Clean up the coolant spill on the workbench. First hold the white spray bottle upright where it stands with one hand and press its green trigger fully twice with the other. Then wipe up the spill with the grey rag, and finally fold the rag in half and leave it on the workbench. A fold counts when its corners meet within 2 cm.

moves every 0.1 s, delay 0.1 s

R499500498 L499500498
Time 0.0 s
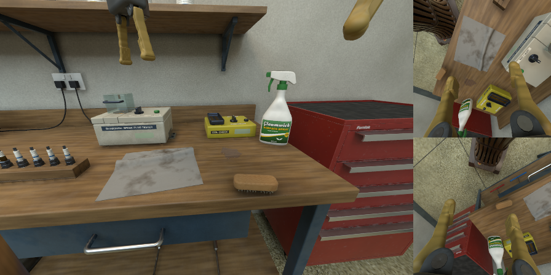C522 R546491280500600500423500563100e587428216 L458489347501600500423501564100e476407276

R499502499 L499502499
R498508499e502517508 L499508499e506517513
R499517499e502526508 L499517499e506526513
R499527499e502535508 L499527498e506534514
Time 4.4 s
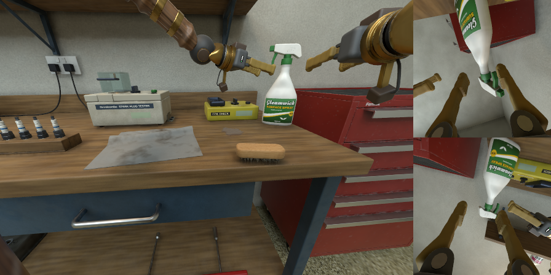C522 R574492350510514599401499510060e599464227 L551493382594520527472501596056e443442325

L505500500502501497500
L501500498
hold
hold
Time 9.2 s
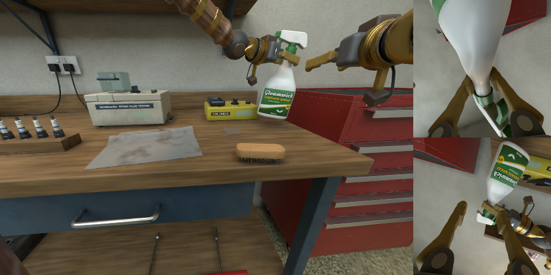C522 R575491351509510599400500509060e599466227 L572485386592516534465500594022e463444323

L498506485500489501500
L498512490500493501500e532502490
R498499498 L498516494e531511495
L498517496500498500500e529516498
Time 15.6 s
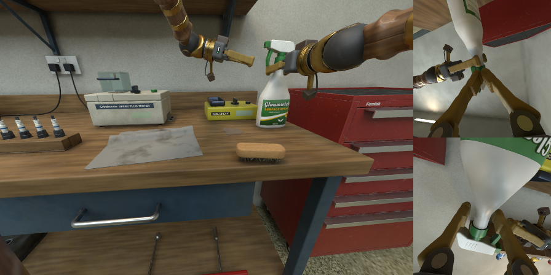C522 R558493382486510599401500486046e570477250 L539486384595527487513501599000e465440321

hold
hold
hold
hold
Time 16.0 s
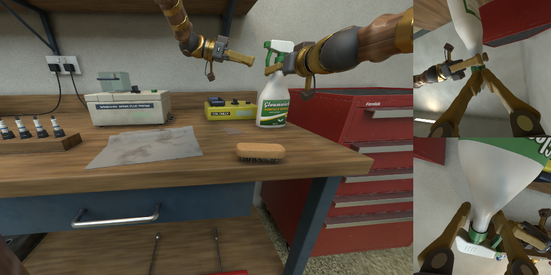C522 R558493383487510599401500487046e569478251 L539486384595527487513501599000e465440321

hold
R497496493500500500469
hold
R497495493
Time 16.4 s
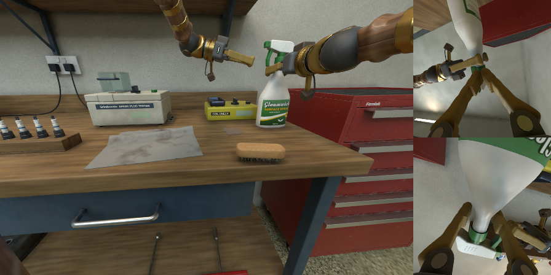C522 R558493383487510599401500487025e569478251 L539486384595527487513501599000e465440321

hold
R498495493501500500500
hold
hold
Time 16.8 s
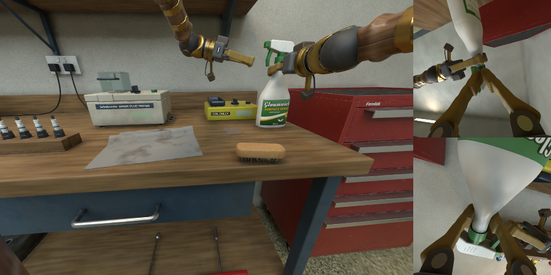C522 R558493383486510599401500486023e569478251 L539486384595527487513501599000e465440321

hold
hold
R498494493
R497491493
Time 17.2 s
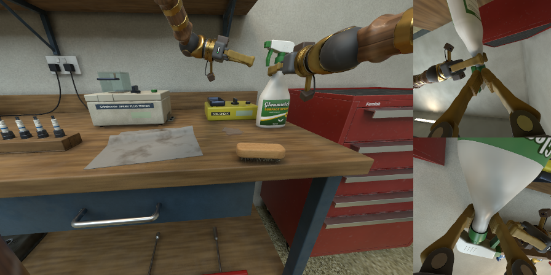C522 R558493383486510599401500486023e569478251 L539486384595527487513501599000e465440321

R497486493
R497477493
R497468493
R498465493500501499500
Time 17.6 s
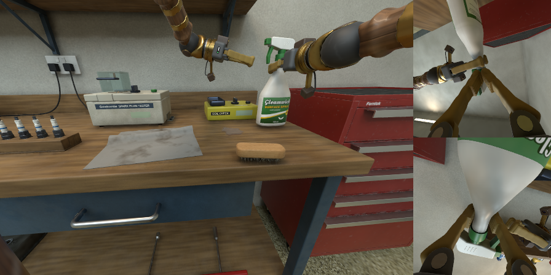C522 R558489383486510599401499486023e569475251 L539486384595527487513502599000e465440320

R500465493500503499500
R505471493500507499500 L499499497
R511479494500512499500
R517489494500516499500 L501498496501499500500
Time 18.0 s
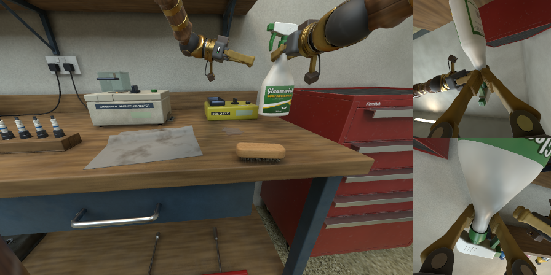C522 R560481383492511599400500492023e567465250 L539486384595527487513501599000e465440321

R522496494500519500500 L503498496
R523500493500518500500 L505498496
R519505491500515500500e481517510 L506498496501500500500
R513512491500510500500e489527509 L506498496
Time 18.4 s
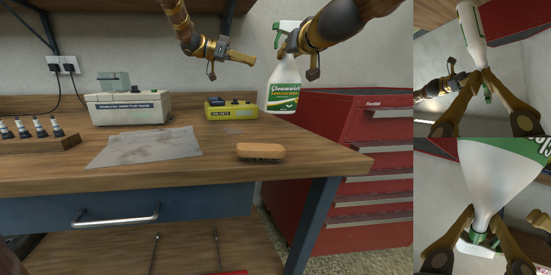C522 R566481384510511599401500510023e560460252 L541486384596527487513501599000e466440320

R508519490e497533507 L507498496
R505524490e498535507 L507498496501500499500
R502524490e498535506 L506498496
R500522491 L504498496
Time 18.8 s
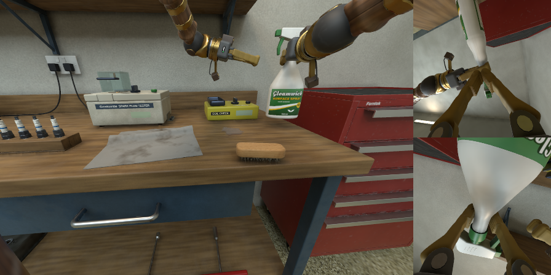C522 R568487384515511598401500515023e561465252 L543485384596526487513500599000e467440320

R499517491 L502498496
R499512491
hold
hold
